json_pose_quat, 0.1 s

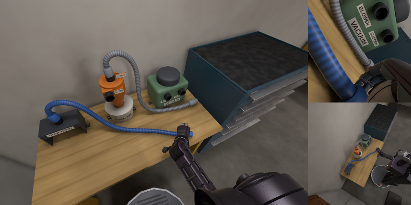R 395 -262 25, 16 -46 -87, 91 -27 31, 45, tips 13 10 105, 18 67 105, 3 68 106, -11 69 103, -23 68 93. Base. Head -15 50. Camera 124 -22 677, 62 -17 -77, -26 -97 0
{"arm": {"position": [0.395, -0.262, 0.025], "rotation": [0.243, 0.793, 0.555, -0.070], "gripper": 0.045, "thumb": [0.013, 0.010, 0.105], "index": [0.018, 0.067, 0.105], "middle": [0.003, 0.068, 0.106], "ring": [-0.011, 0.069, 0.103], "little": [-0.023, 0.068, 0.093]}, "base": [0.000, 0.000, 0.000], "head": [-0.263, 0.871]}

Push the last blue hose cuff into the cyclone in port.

{"arm": {"position": [0.396, -0.264, 0.022], "rotation": [0.243, 0.791, 0.557, -0.070], "gripper": 0.020, "thumb": [0.013, 0.020, 0.105], "index": [0.018, 0.055, 0.105], "middle": [0.003, 0.056, 0.106], "ring": [-0.011, 0.057, 0.103], "little": [-0.023, 0.064, 0.091]}}
